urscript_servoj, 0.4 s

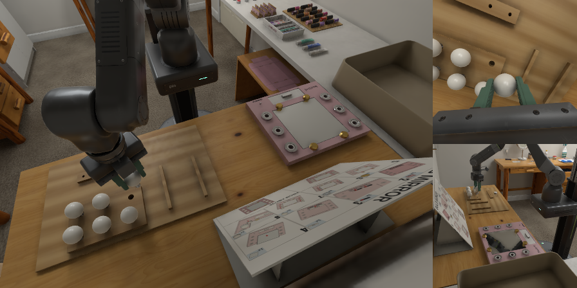R joints 20 50 75 0 55 -44, 570 -256 109, 0 0 -100, -40 91 0, 38. Torso joints 464. Base. Camera 858 -136 553, -56 19 -81, 36 93 -3
servoj([0.3489, 0.8725, 1.3027, -0.0018, 0.9632, -0.7642])
rq_move(167)
set_torso([0.464])
set_base([0.000, 0.000, 0.0000])

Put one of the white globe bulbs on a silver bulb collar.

servoj([0.1478, 0.7977, 1.4273, 0.0054, 0.9161, -1.1120])
rq_move(180)
set_base([0.000, 0.000, 0.0004])
